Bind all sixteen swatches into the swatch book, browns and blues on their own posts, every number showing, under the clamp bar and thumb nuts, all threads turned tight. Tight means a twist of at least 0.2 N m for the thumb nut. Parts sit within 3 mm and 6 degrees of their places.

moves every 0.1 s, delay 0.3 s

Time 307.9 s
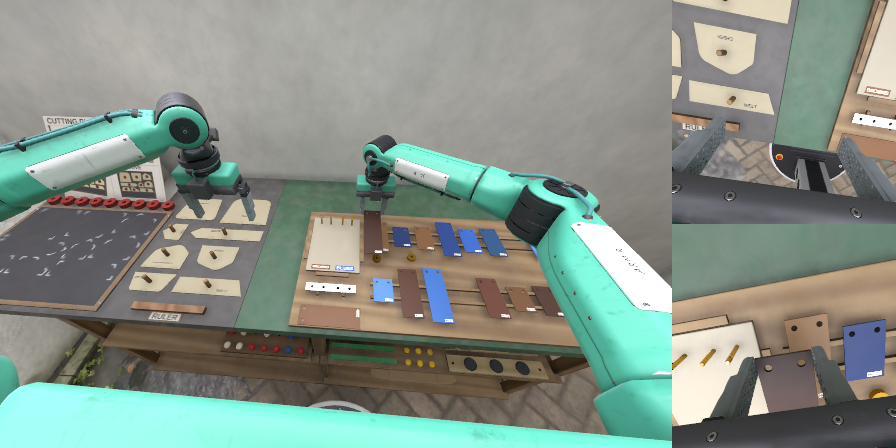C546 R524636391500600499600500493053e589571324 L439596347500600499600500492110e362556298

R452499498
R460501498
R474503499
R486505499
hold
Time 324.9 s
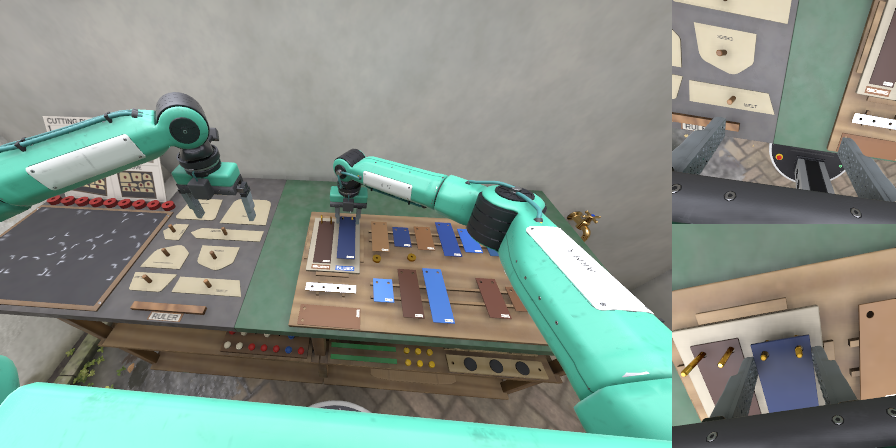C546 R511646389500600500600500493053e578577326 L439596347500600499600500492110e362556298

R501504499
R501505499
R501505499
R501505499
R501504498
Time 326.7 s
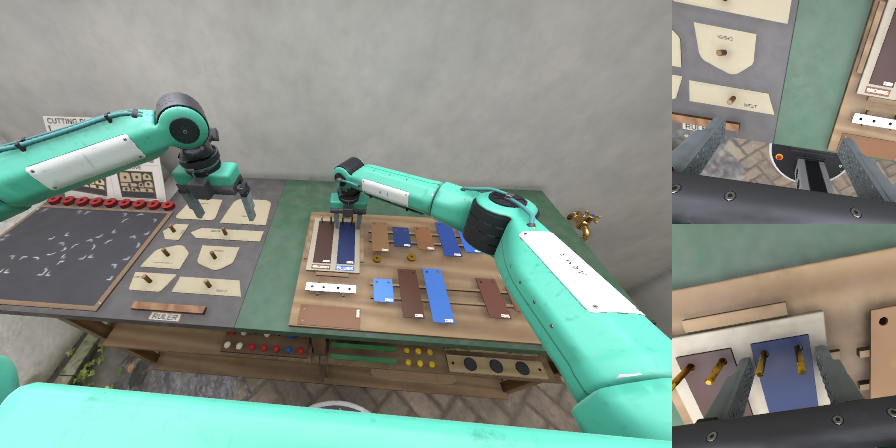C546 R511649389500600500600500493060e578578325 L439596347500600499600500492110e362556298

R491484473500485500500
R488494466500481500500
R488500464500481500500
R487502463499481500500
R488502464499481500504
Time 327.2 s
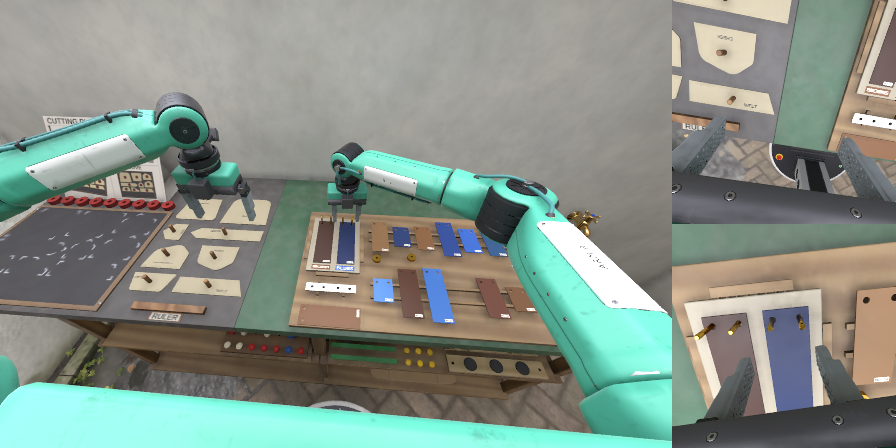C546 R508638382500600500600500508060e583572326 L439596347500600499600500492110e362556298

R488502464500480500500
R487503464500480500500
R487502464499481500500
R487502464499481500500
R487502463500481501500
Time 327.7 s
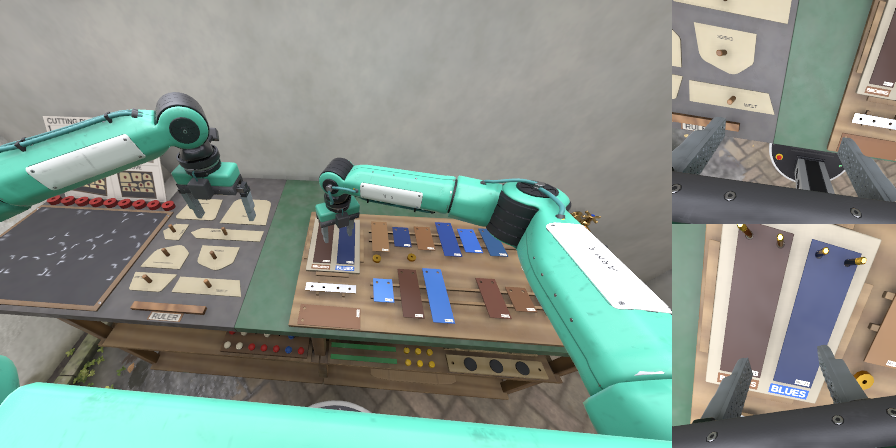C546 R501639363500600501590499543064e586573325 L439596347500600499600500492110e362556298

R487502464500481501500
R488502464500481500500
R487502464499480500500
R488502464499480500500
R488502464500481500500
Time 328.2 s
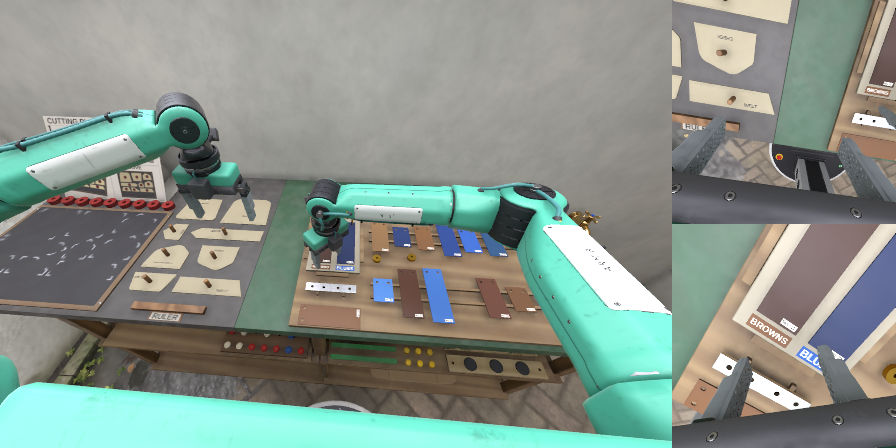C546 R494641345500600500571500571064e585575325 L439596347500600499600500492110e362556299

R487503464500481500500
R487504464500481500500
R488509466500481500500
R489513468500481500500
R493514478499480500500
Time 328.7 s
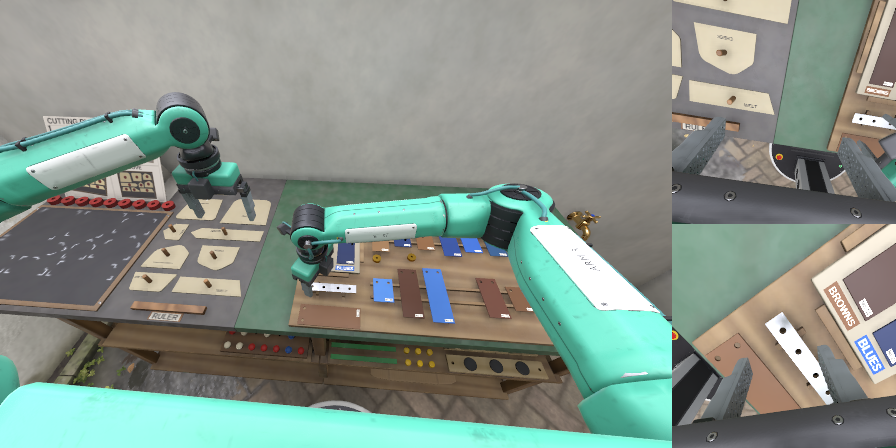C546 R487642326500600500541500591064e579576326 L439596347500600499600500492110e362556299

R497512489499482500500
R500507496500489500500
hold
hold
hold
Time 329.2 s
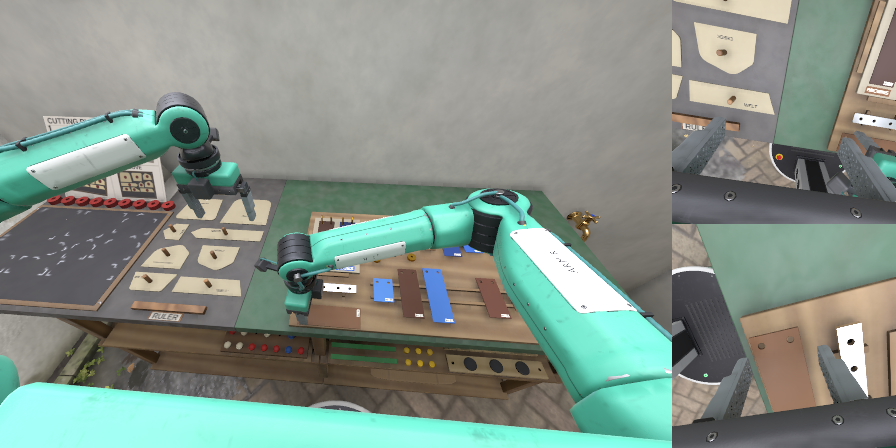C546 R483649315500600500509500600064e575579326 L439596347500600499600500492110e362556299

R501504497500500501496
R501509496499500501500
R501510497
R501508498
R501505499
R501503499
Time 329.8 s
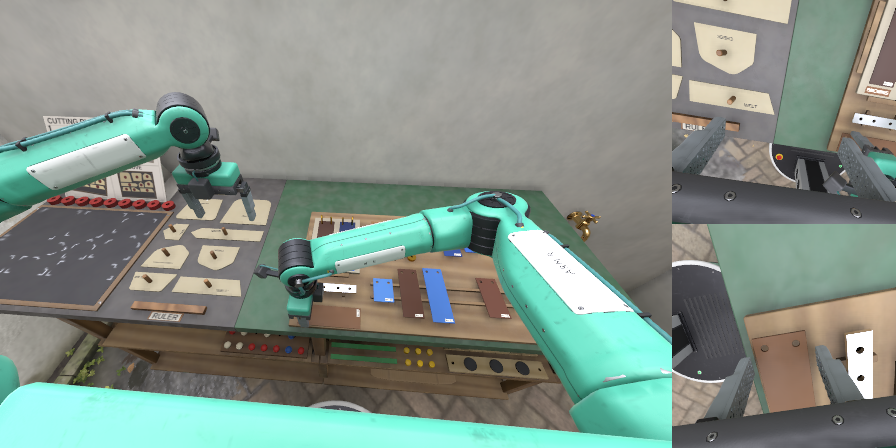C546 R483652314500600499507501600060e575581325 L439596347500600499600500492110e362556299

hold
hold
R501499499500500500482
hold
hold
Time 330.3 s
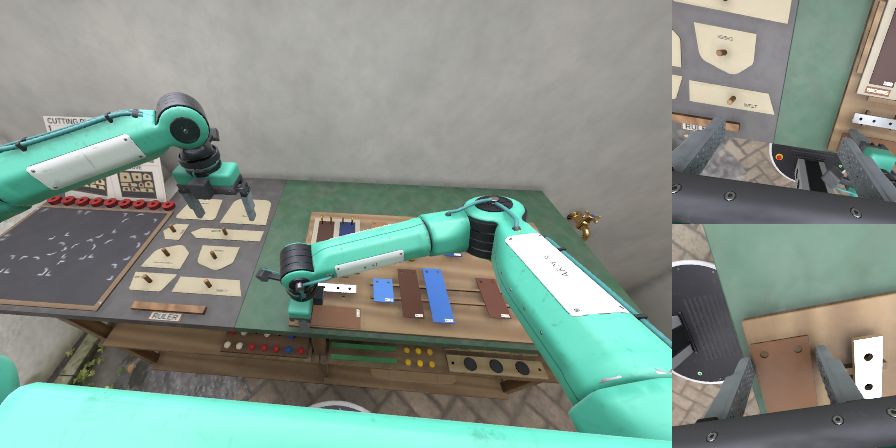C546 R483654314500600499507501600060e575582325 L439596347500600499600500492110e362556299

hold
R501498499
R501494499
R501487500
R501478502
R501472506500502500500
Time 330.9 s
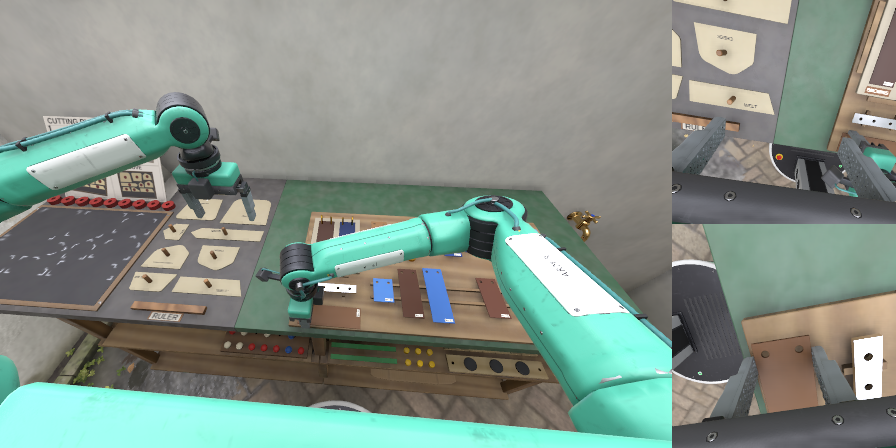C546 R483654314500600499507501600053e575581325 L439596347500600499600500492110e362556299

R503474514500508500500
R505480523500515500500
R506489529500519500500
R505493532501519500500
R506496533501519500500
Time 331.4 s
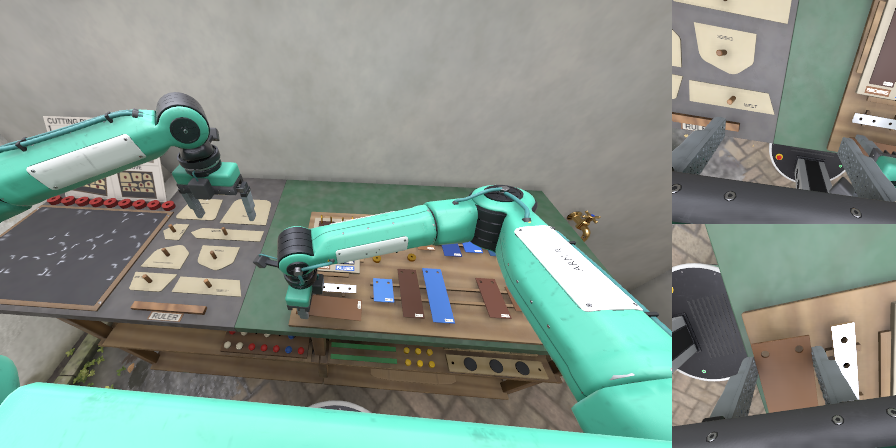C546 R484642319500600499515501599053e577575326 L439596347500600500600500492110e362556299

R506497532501519500500
R506498532500520500500
R506498532500520500500
R506498532501519500500
R506497532501519500500
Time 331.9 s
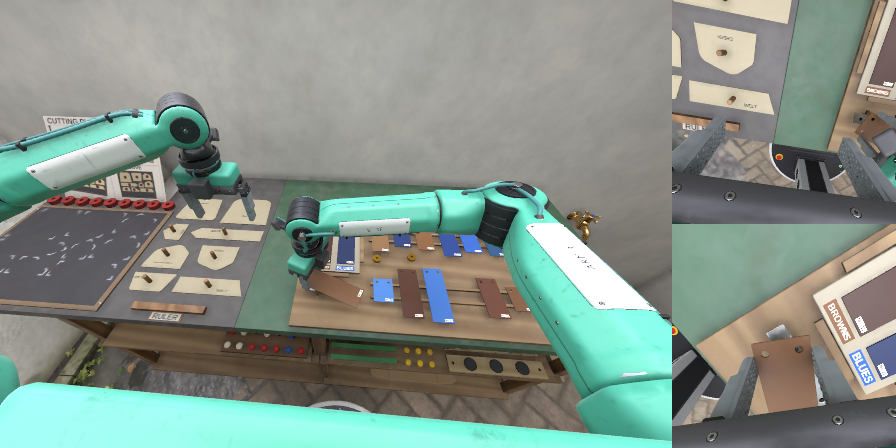C546 R486640336500600499548501587053e579574326 L439596347500600499600500492110e362556299

R506497532501519500500
R506497532500519500500
R506497532500519500500
R506497532501519500500
R506497532501519500500
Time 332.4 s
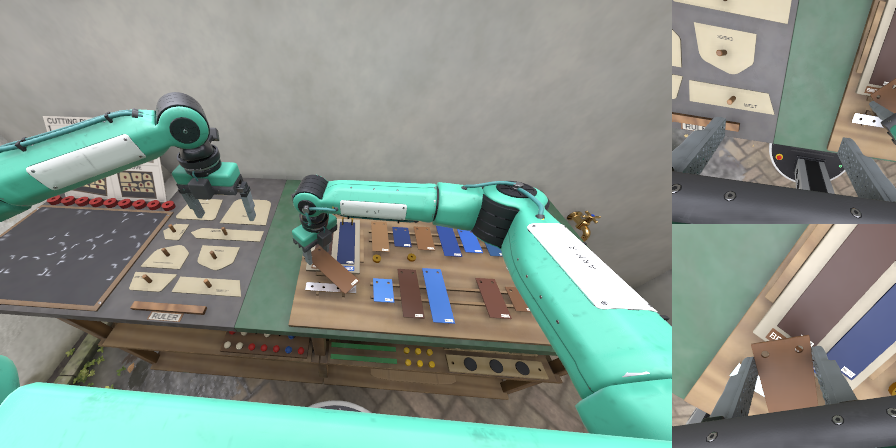C546 R489639353500600499576501565053e578574326 L439596347500600499600500492110e362556299

R506497531501519500500
R506497532501519500500
R506498532501519500500
R506499532501519500500
R506500530500519500500
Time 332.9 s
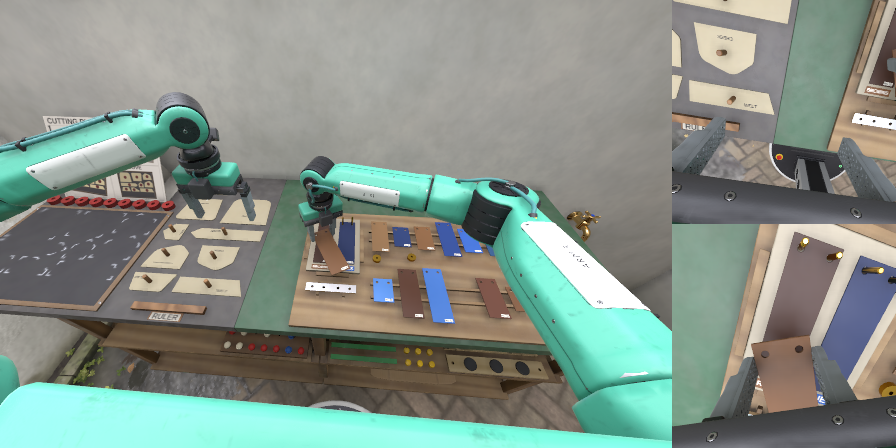C546 R491638371500600499594501534053e573574327 L439596347500600499600500492110e362556298

R504502521500519500500
R503504513501518500500
R501503505501511500500
hold
hold
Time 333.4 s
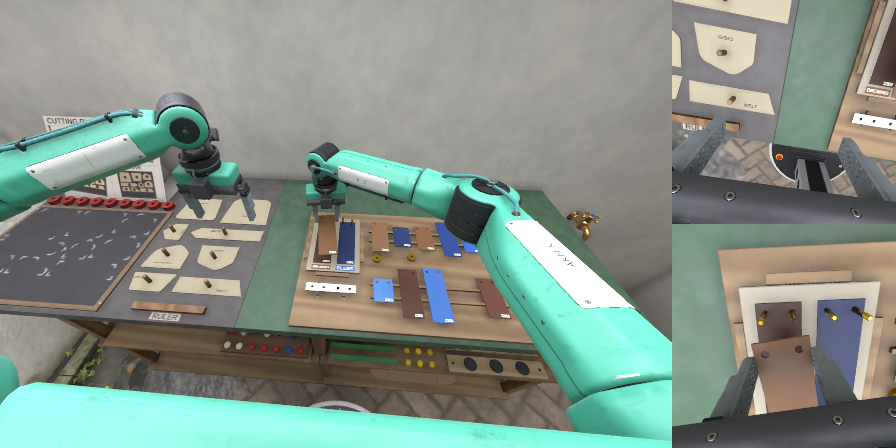C546 R493639386500600499600500500053e566574327 L439596347500600499600500492110e362556298

hold
R501499500
R501499502
R500499503500499500500
R499499504
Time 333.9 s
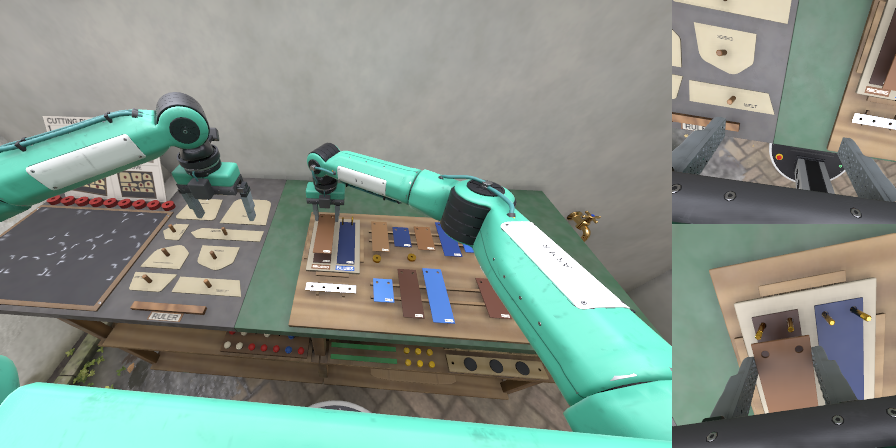C546 R493640387500600500600500493053e565574327 L439596347500600499600500492110e362556298

R499499505
R499499504
R500500503
R500501501
R501503500
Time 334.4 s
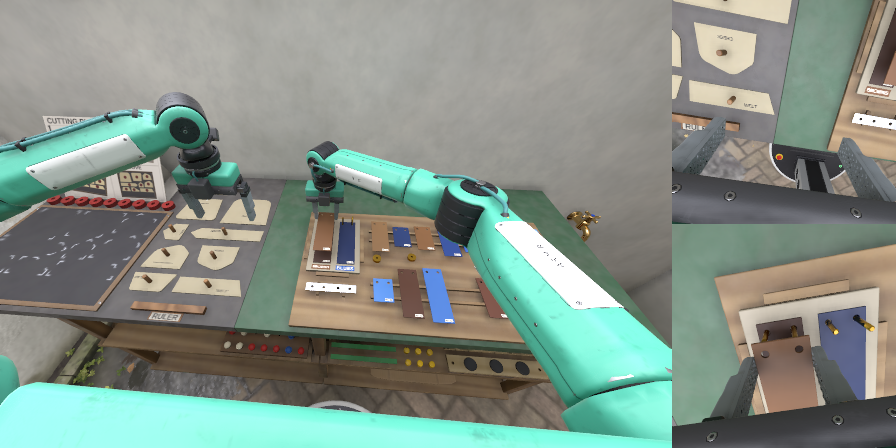C546 R493640390500600500600500494053e562574327 L439596347500600499600500492110e362556298

R501504499
R501505498
R501505498
R501505499
R501505499
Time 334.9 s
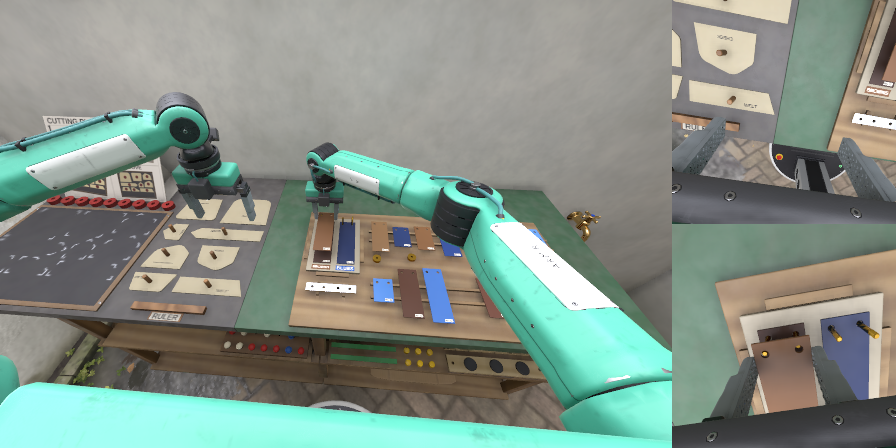C546 R493642391500600500600500494053e561575327 L439596347500600499600500492110e362556298

R501505498
R501505498
R501504499
R501504499
R501504499
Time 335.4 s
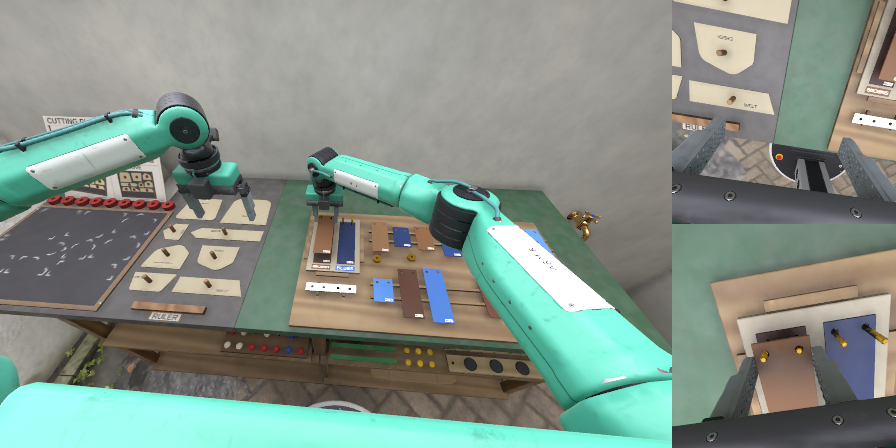C546 R493645391500600500600500494053e560577326 L439596347500600499600500492110e362556298

R501505499
R501505499
R501505498
R501504498
R501504498
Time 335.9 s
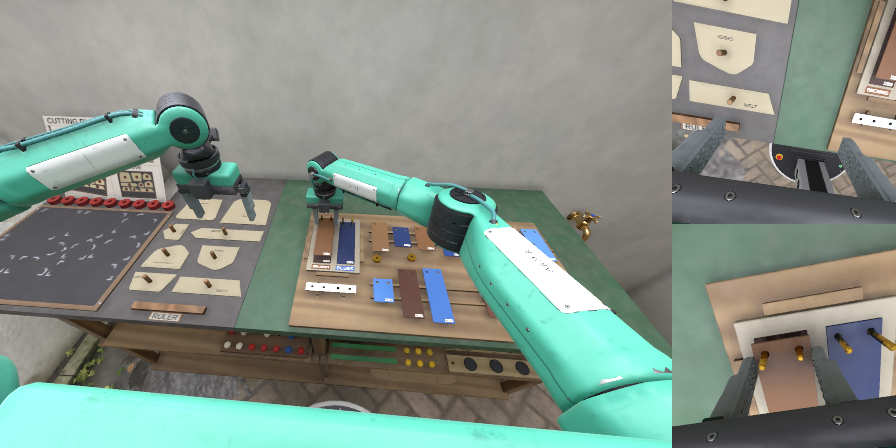C546 R493648391500600500600500494053e559578326 L439596347500600499600500492110e362556298

R501503499
R501502499500500500510
R501500499500500500507
R501499498
hold
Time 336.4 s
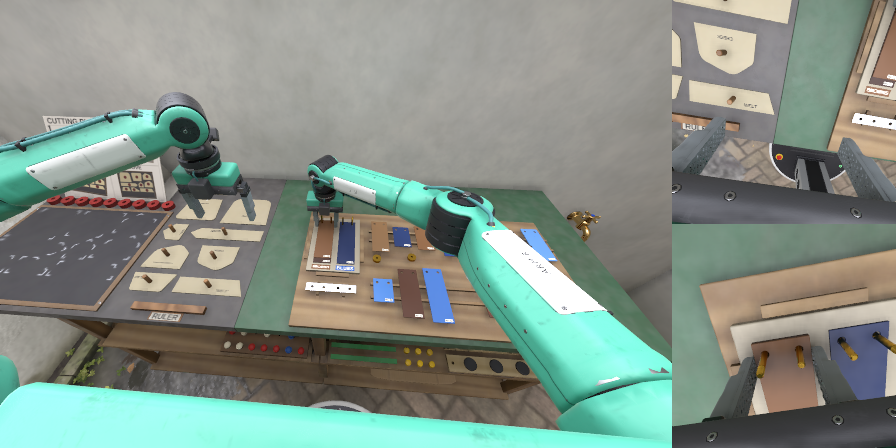C546 R493651391500600500600500494064e559579326 L439596347500600499600500492110e362556298

hold
hold
R501491499
R501482499
R505470496
R511465492
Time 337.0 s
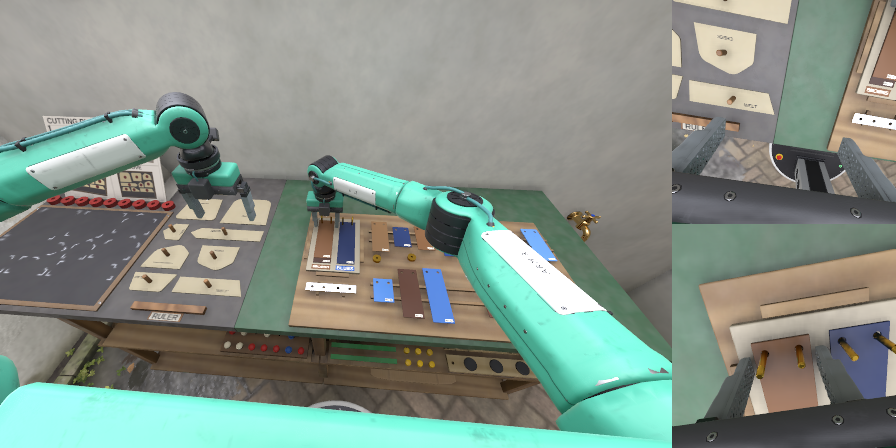C546 R493651391500600500600500494060e559579326 L439596347500600499600500492110e362556298

R526474484
R539488476
R548498471
R549501469500500500504
R548503469
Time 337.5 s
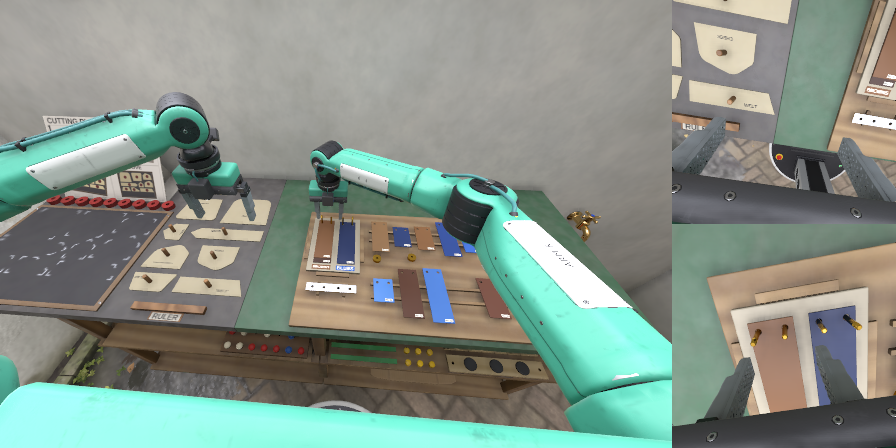C546 R500638386500600500600500494060e576573327 L439596347500600499600500492110e362556298

R547503470
R547502470e548499482
R548502470e548496479
R549502470499501500500
R548503469
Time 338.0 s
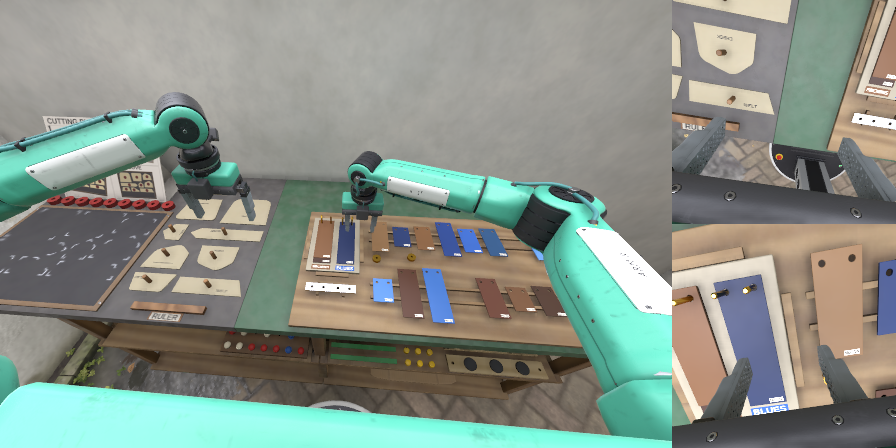C546 R524639371500600501600500494064e605573319 L439596347500600499600500492110e361556298

R548503469
R547503470
R547503471
R547504471
R542508473
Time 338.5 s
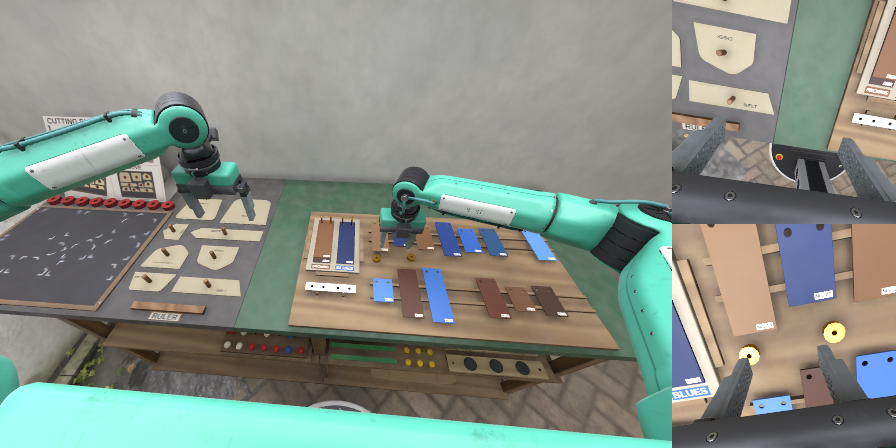C546 R549640356500600500600500493064e629572304 L439596347500600499600500492110e361556298

R534513478
R521515486
R511513493
R503508497
hold
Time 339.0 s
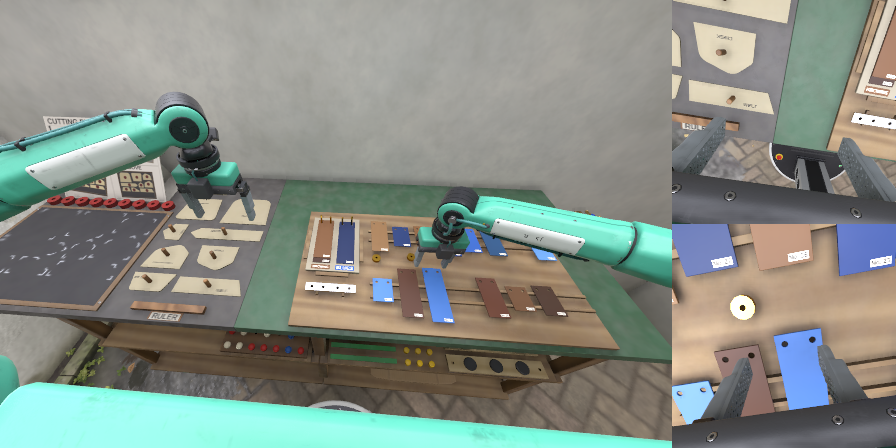C546 R570644344500600500600500493064e644572288 L438596347500600500600500492110e361556299

R500499499
hold
hold
hold
R499499499
hold
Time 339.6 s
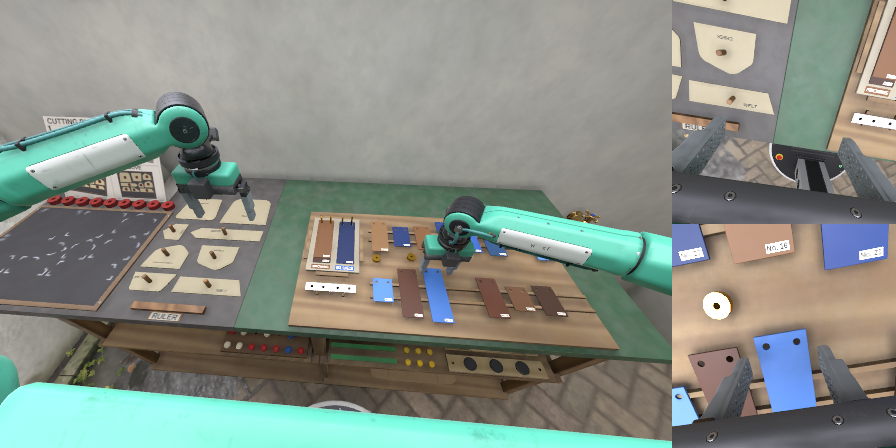C546 R571647343500600500600500493064e645573287 L439596347500600499600500492110e361556299

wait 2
R500505499
R500510498
R500511498
R500509499e497502503
R500505499e498499503
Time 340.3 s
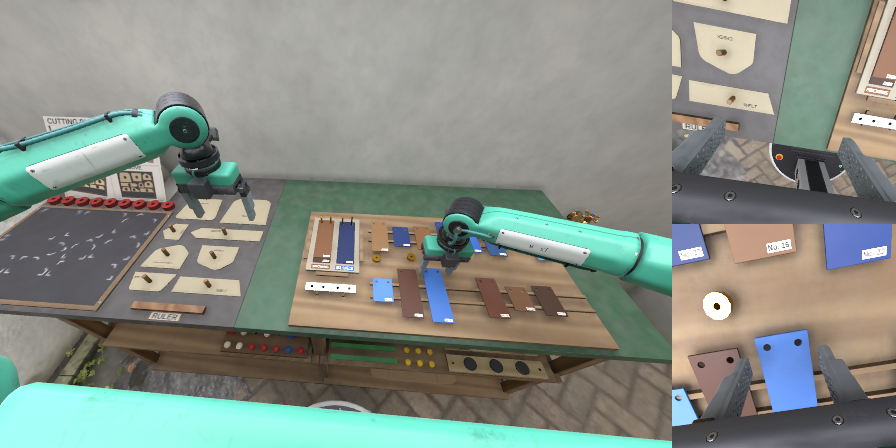C546 R571649343500600500600500493064e644574287 L439596347500600499600500492110e361556299

R500502499
hold
hold
R500499499500500500478
hold
